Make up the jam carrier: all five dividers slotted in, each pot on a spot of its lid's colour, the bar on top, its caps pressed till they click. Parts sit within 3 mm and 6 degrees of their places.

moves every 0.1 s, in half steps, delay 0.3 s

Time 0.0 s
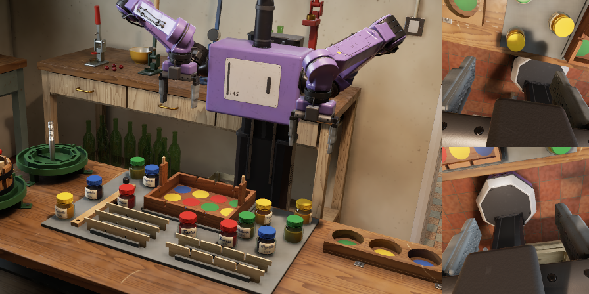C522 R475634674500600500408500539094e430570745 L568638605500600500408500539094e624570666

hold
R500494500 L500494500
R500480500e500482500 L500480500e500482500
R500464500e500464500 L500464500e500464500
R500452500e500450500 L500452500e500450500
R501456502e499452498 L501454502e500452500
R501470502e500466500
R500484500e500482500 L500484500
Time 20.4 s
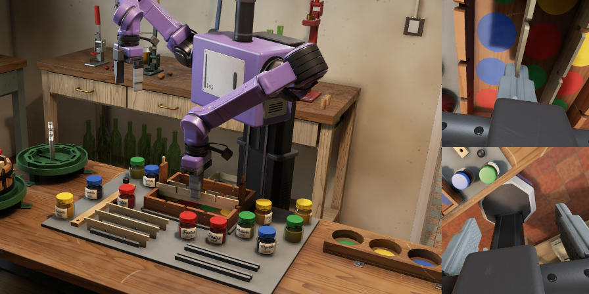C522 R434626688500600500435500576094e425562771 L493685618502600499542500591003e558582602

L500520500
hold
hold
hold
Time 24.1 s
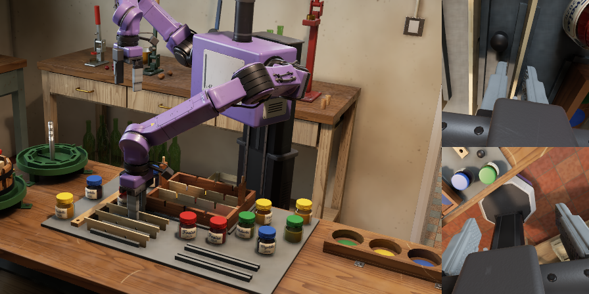C522 R434626688500600500435500576094e425562771 L453692598500600500542500591022e526596606

hold
hold
hold
L500498500
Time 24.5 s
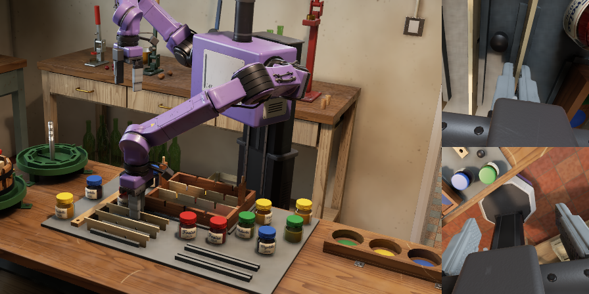C522 R434626688500600500435500576094e425562771 L453692598500600500542500591003e526596606

L500484500
L502462499500500500500
L507428501500506500500
L516400506500512500500
L532384512500526500500e558440493
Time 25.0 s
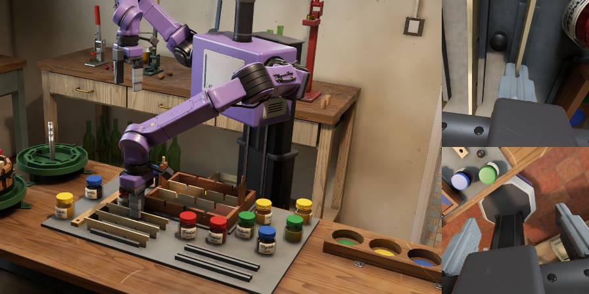C522 R434626688500600500435500576094e425562771 L453690598500600500543500591003e527595606

L548388517500538500500
L559416523500546500500
L566448524502552499500
L569476525501554497500
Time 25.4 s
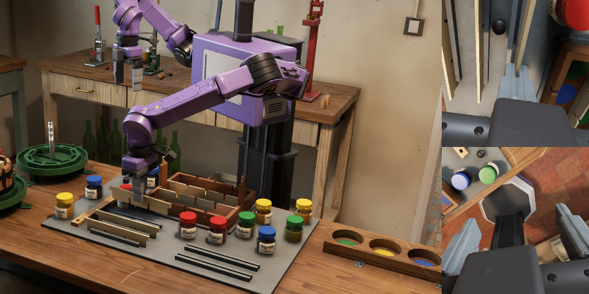C522 R434626688500600500435500576094e425562771 L456677599500600500549500587003e531589605

L569494525501554497500
L569502525499556498500e569508483
L570504527500554500500
L570506527500556500500
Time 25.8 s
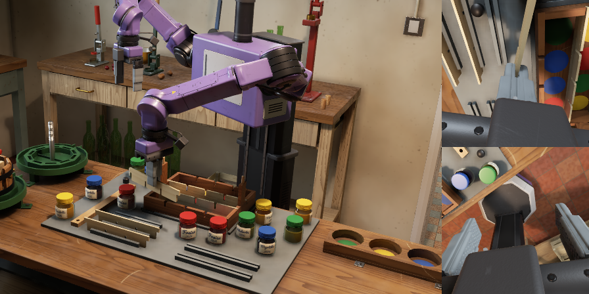C522 R434626688500600500435500576094e425562771 L465669602500600500570500572003e543583603

L569506525500554500500
L569506525502554499500
L569506525502554499500
L569506525502554499500
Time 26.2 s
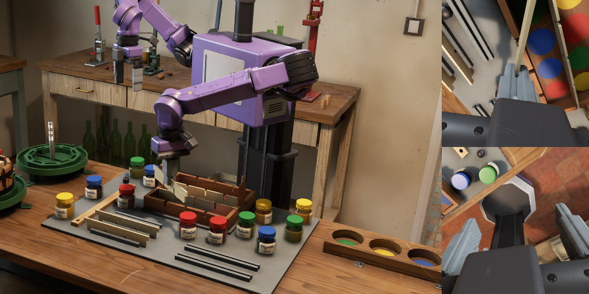C522 R434626688500600500435500576094e425562771 L476669606500600500587500549003e553585601

L569506525500556500500e572528497
L569506525500556500500e572532499
L570510527499554498500e573534501
L569514525499554498500
